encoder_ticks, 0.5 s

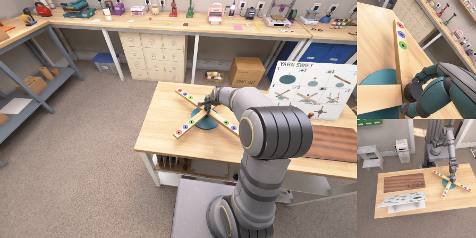R joints -17 17 -9 109 4 18 -2, 535 84 92, -2 -1 -100, 99 13 -2, 42, tips 13 12 104, 20 66 105, 5 67 105. Torso joints 518. Base. Head 8 52. Camera 14 169 643, 61 8 -79, 14 -99 0
1854,2245,1945,3289,2099,2254,2021,42,13,12,104,20,66,105,5,67,105,518,0,0,2048,2139,2640

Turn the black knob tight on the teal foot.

2316,2445,2373,3033,2324,2642,1079,43,13,12,104,20,66,105,5,67,105,518,0,0,2048,2139,2640
